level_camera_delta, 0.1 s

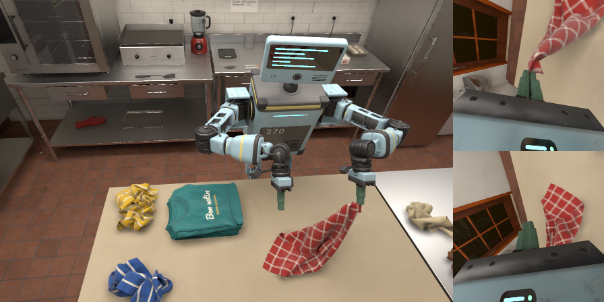R 231 851 642, 6 82 -56, -9 57 82, 0. L 550 853 677, 5 83 -56, -7 56 82, 2. Base. Camera 2004, 2 67 75, 100 -3 0

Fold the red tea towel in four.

R499501500500500500504 L499500500500500500498 B498523500
